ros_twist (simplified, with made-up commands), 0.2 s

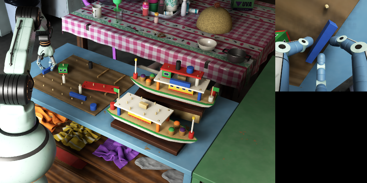R 511 373 30, 1 0 -100, 6 100 0, 35, tips 0 -26 147, 22 13 146, -22 13 146. Base. Camera -726 -1010 1124, 70 43 -57, 54 -84 3

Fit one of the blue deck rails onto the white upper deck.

twist: {linear: {x: 0.000, y: 0.000, z: -0.002}, angular: {x: 0.00, y: 0.00, z: 0.00}}
gripper: {position: 0.034}
thumb: {thumb_x: 0.000, thumb_y: 0.012, thumb_z: 0.000}
index: {index_x: -0.006, index_y: -0.003, index_z: 0.000}
middle: {middle_x: 0.011, middle_y: -0.005, middle_z: 0.000}
cmd_vel: {linear: {x: 0.000, y: 0.000}, angular: {z: 0.00}}
